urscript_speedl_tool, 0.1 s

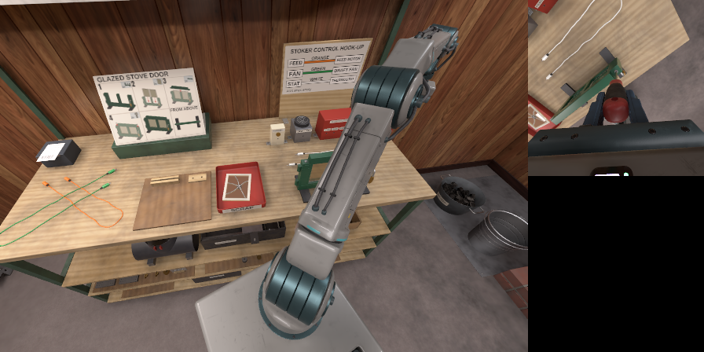R 447 430 627, 0 100 -1, 91 0 -42, 31. Base. Head -28 50. Camera 778, 0 77 64, 100 0 0

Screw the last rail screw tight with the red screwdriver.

speedl(in_tool([0.003, -0.001, -0.010, -0.01, 0.06, -1.68]), a=5)
rq_move(205)
set_base([0.000, 0.000, 0.00])
set_head([0.00, 0.00])
